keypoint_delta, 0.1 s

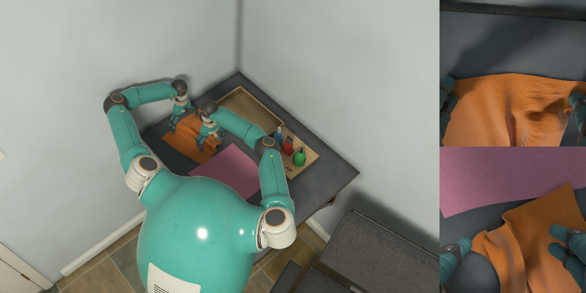R -63 1505 1019, 0 100 0, -87 0 -49, 88, tips 0 -56 146, 12 49 147, -12 49 147. L -192 1534 1158, 0 100 0, 76 0 65, 126, tips 0 74 145, 12 -73 146, -12 -73 146. Base. Camera 1550, -1 83 55, 100 2 0

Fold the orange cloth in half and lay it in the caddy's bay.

R500498504485500494517500507t500507500i500488500m500488500 L500503500500499500500499500t500501499i500501501m500500500 B500500500
